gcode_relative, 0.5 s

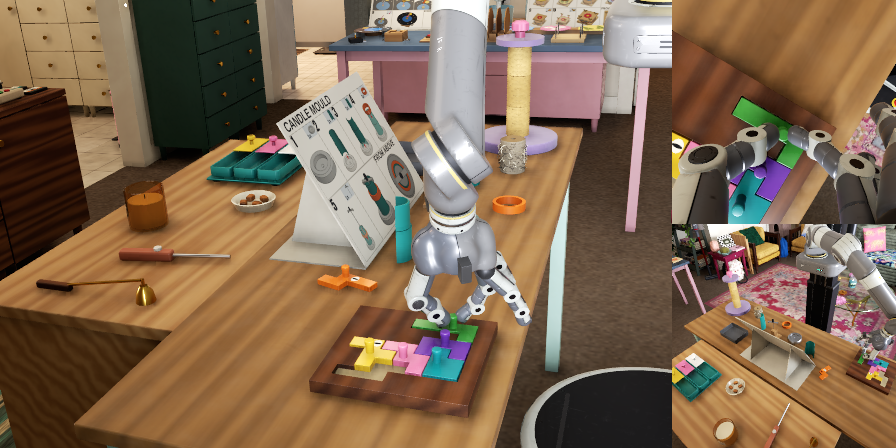R 342 503 49, 7 -30 -95, -88 -47 8, 7, tips 0 -17 175, 30 96 176, 0 13 177, -30 95 176. Base. Camera 115 1490 613, 35 -86 -38, -93 -35 -6

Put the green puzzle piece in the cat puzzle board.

G91 G1 X-0.4 Y0.0 Z-0.8 A0.0 B0.0 C0.0 S16.7
M100 (thumb) 0.0 -16.3 5.1
M100 (middle) 0.0 24.1 8.6
